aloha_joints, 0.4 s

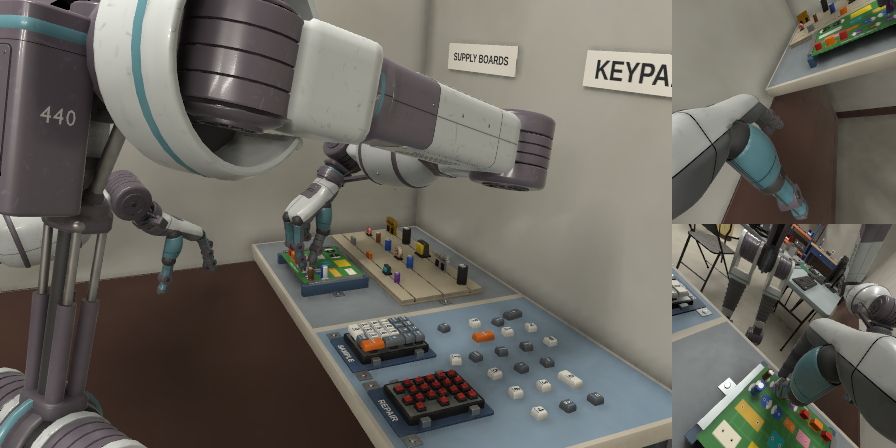R joints 87 22 -92 92 113 -84 -95, 513 63 65, -3 1 -100, -95 31 4, 0, tips 21 44 153, 24 71 156, 9 56 79. L joints -14 36 6 135 20 -65 22, 425 339 -13, 5 2 -100, -100 2 -5, 119, tips 21 14 152, 30 -130 154, 6 -130 154. Torso joints 534. Base. Camera -410 -621 528, 79 52 -32, 56 -83 2
[-0.238, 0.637, 0.105, 2.350, 0.356, -1.126, 0.382, 1.00, 0.021, 0.014, 0.152, 0.030, -0.130, 0.154, 0.006, -0.130, 0.154, 1.518, 0.385, -1.614, 1.608, 1.964, -1.459, -1.662, 0.00, 0.021, 0.044, 0.153, 0.024, 0.071, 0.156, 0.009, 0.056, 0.079, 0.534, 0.000, 0.000, 0.000]

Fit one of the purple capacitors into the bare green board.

[-0.239, 0.637, 0.105, 2.350, 0.357, -1.126, 0.382, 1.00, 0.021, 0.013, 0.152, 0.030, -0.130, 0.154, 0.006, -0.130, 0.154, 1.510, 0.385, -1.616, 1.602, 1.957, -1.457, -1.669, 0.00, 0.023, 0.055, 0.150, 0.026, 0.060, 0.152, 0.009, 0.055, 0.080, 0.534, 0.000, 0.000, 0.000]
